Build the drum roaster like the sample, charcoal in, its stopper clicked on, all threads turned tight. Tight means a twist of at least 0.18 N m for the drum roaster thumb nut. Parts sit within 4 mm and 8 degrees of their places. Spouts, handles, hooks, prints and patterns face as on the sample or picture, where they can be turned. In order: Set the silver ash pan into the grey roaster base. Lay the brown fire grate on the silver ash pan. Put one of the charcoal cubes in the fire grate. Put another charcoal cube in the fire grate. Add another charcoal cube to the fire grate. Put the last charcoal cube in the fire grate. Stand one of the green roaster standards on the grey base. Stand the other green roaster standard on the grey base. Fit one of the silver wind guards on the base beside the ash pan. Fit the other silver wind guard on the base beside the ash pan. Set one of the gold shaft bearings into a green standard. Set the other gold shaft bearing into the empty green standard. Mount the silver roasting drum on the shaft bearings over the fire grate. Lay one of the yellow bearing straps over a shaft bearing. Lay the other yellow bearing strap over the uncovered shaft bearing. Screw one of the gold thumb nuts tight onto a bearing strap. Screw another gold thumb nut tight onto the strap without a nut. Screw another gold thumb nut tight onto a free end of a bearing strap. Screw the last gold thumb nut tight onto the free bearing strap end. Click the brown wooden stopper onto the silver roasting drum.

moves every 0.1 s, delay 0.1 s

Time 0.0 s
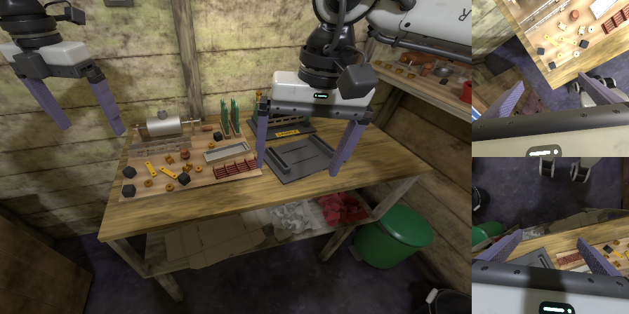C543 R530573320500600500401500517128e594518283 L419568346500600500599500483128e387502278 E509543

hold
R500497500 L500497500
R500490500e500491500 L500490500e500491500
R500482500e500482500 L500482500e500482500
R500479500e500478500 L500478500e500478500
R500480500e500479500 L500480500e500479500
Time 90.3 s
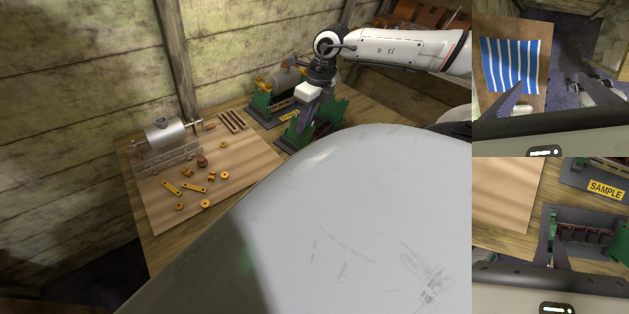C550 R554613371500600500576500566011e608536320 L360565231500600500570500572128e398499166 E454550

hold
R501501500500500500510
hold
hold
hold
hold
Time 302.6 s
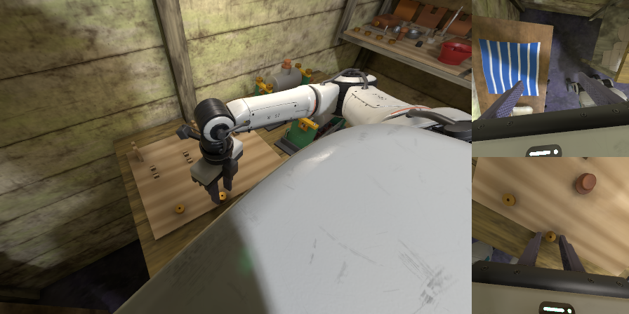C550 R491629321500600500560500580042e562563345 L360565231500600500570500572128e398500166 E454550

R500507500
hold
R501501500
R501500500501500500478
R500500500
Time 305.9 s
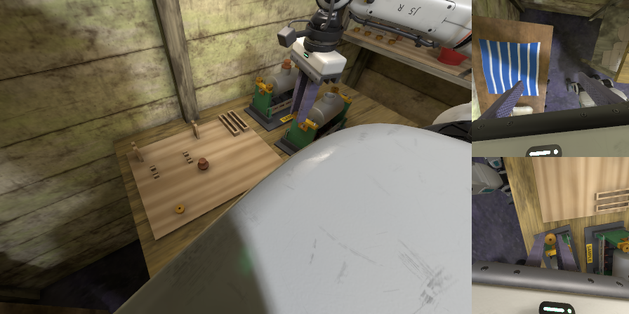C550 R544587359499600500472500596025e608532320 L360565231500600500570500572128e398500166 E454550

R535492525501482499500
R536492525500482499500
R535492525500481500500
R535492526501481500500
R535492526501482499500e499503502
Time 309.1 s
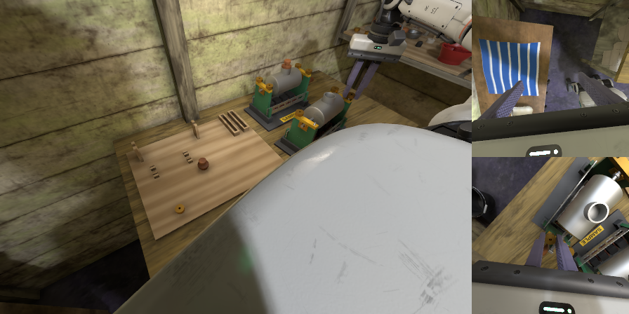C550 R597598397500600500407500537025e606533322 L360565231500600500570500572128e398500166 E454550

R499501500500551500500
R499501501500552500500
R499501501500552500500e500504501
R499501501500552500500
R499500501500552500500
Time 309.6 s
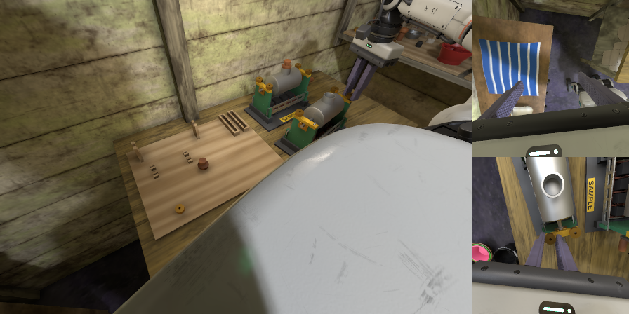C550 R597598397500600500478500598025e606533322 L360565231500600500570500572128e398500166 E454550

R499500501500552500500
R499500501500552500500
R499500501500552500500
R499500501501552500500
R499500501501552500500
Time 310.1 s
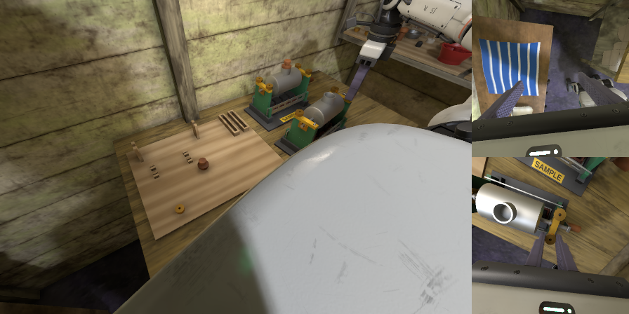C550 R597598397500600499569500573025e605532323 L360565231500600500570500572128e398500166 E454550

R499500501500552500500
R499500501500552500500e500503500
R499500501501552500500
R499500501501552500500
R500500501501552500500
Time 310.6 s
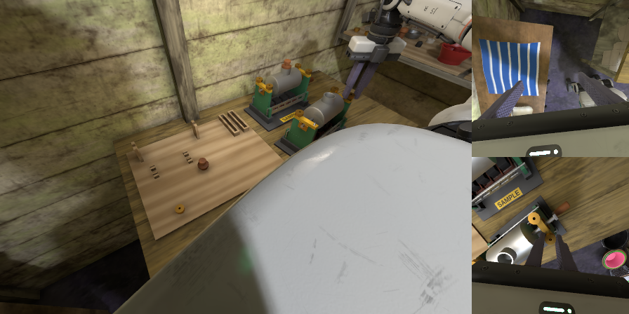C550 R597598397500600500599500483025e605532322 L360565231500600500570500572128e398500166 E454550

R500500501500553500500
R500500501500553500500
R499500501500552500500
R499500501500552500500e500503500
R500500501500552500500
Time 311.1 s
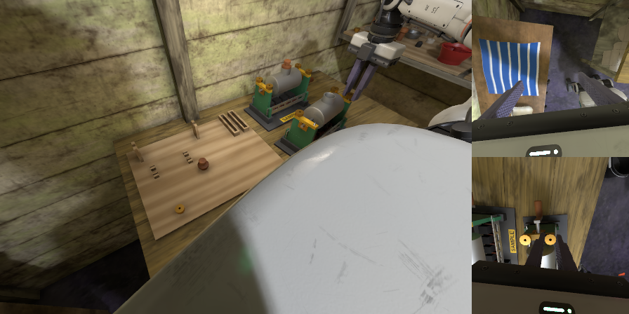C550 R597598397500600500540500408025e605531322 L360565231500600500570500572128e398500166 E454550

R500500501500552500500
R500500501500552500500
R499500501500552500500
R499500500500552500500
R499500500500552500500
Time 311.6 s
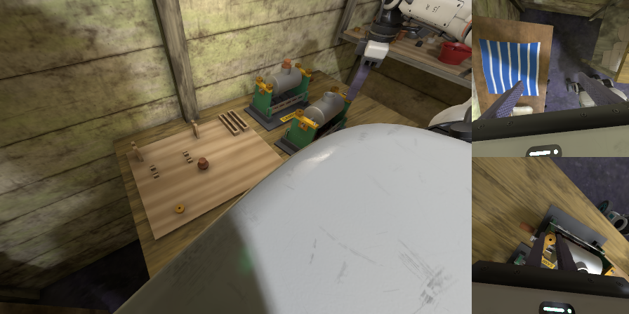C550 R597597397500600500446500416025e606531322 L360565231500600500570500572128e398500166 E454550

R500500501499549500500e499504501
R500500501499531500500
hold
R499500500
hold
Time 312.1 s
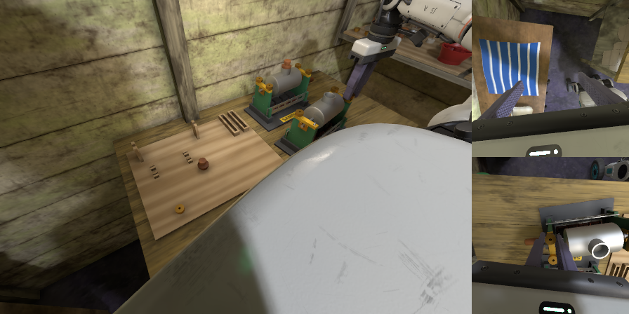C550 R597598397500600500409500458025e605532323 L360565231500600500570500572128e398500166 E454550

R499500500500500500510
R499500500500500500509
hold
R499500500500499501500
hold
hold
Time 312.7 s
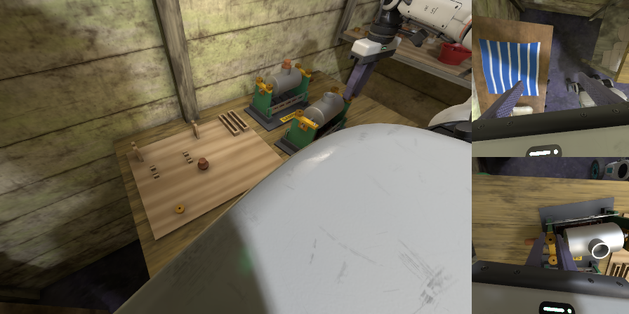C550 R597598397500600500409500458025e606532322 L360565231500600500570500572128e398500166 E454550

hold
R500500500
R501500500500496500500
R501500500500477500500
R501500500500457500500
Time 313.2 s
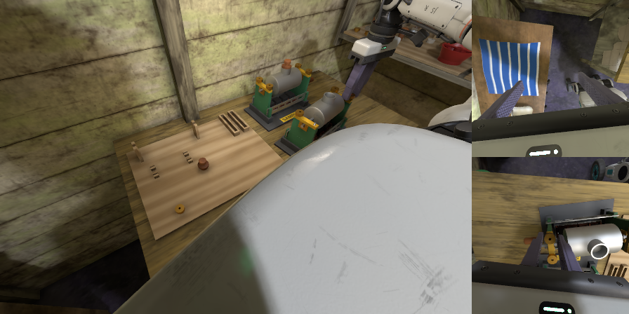C550 R597598397500600500412500452034e605532322 L360565231500600500570500572128e398500166 E454550

R500500500500448500500
R500500500500446500500
R500500500500446500500
R500500500501446500500
R500500500501446500500
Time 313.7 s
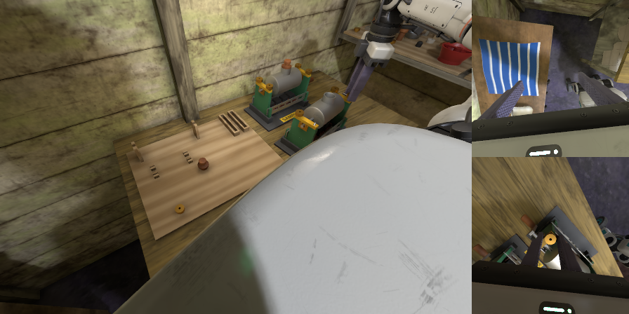C550 R597598397500600500491500400034e605532322 L360565231500600500570500572128e398500166 E454550

R501500500500446500500e500503501
R500500500500446500500
R500500501500446500500
R500500500500446500500
R500500500500446500500
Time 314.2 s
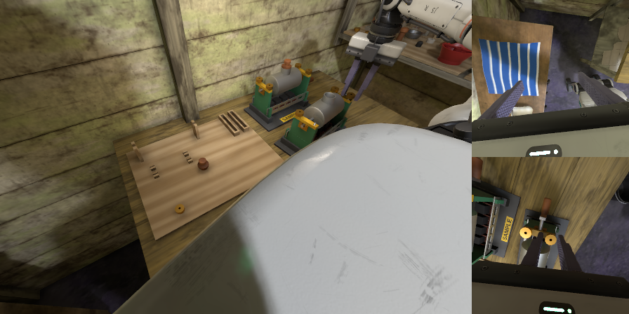C550 R597598397500600500580500440034e606532322 L360565231500600500570500572128e398500166 E454550

R500500500500446500500
R500500500500446500500e501504499
R500500500500446500500
R499500500500446501500
R500500500500446500500
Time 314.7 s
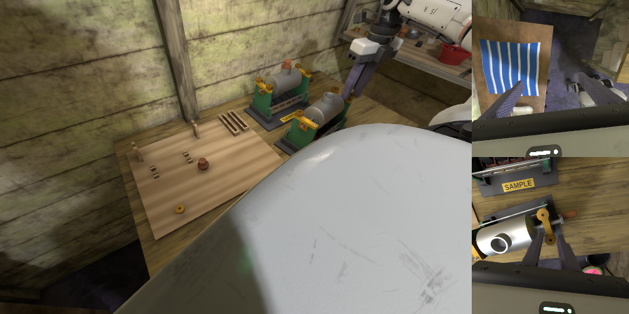C550 R597598397500600500593500537034e606533322 L360565231500600500570500572128e398500166 E454550

R501500500500446500500
R500500500500446500500
R500500500500446500500
R500500500500446500500
R500500500500446500500
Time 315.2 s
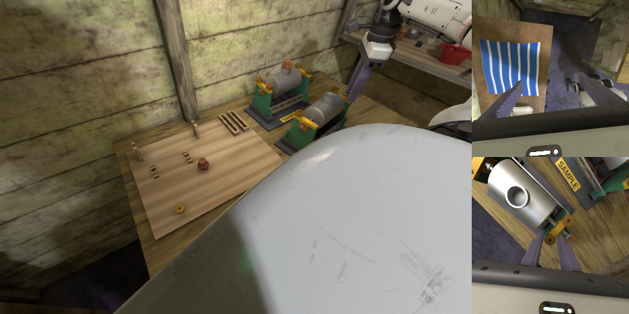C550 R597598397500600500517500599034e606532322 L360565231500600500570500572128e398500166 E454550

R500500500500446500500
R500500500500446500500e500503501
R500500500500446500500
R500500500500446500500
R500500500500446500500
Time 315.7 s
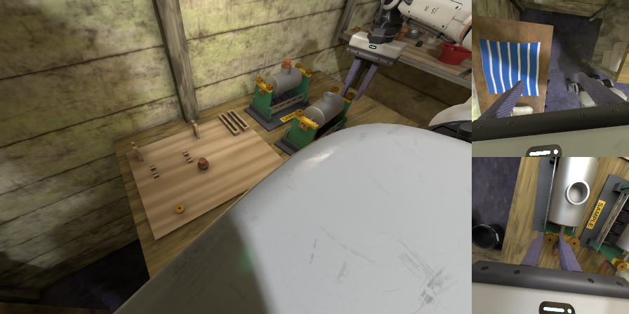C550 R597598397500600500425500566034e606532322 L360565231500600500570500572128e398500166 E454550

R500500500500450500500
R500500500500469500500
R500500500500489500500
hold
R500500500500500500487
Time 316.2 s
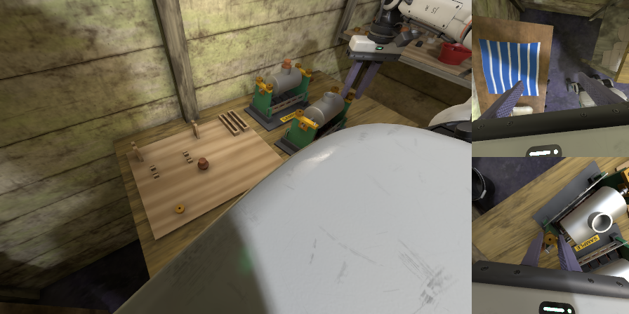C550 R597598397500600500401500513034e606532322 L360565231500600500570500572128e398500166 E454550

hold
hold
hold
R499500500500504500500
R499500500500523500500
R500500500500543500500e500503502
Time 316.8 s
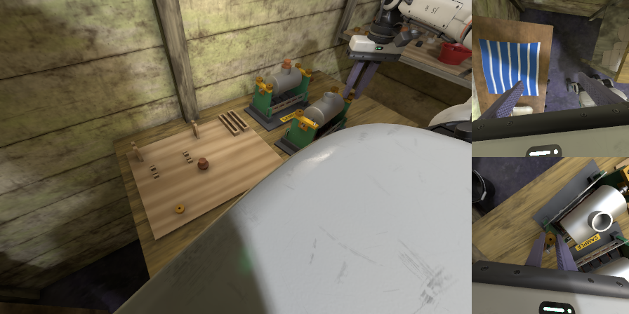C550 R597598397500600500402500520025e606532322 L360565231500600500570500572128e398500166 E454550

R500500500500552500500
R499500500500554500500
R499500500499554500500
R499500500499554500500
R499500501500554500500
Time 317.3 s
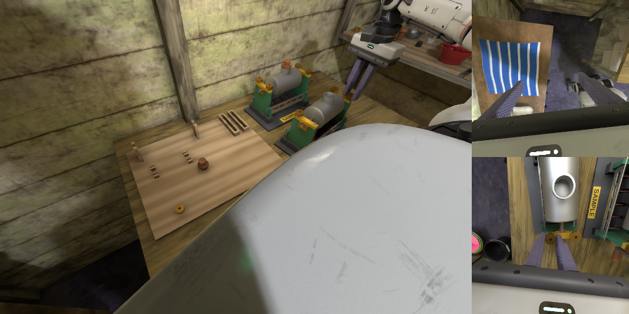C550 R597598397500600500462500593025e606532322 L360565231500600500570500572128e398500166 E454550

R499500501500554500500
R499500501500554500500
R499500501500554500500e500502500
R499500501500554500500
R499500501501554500500
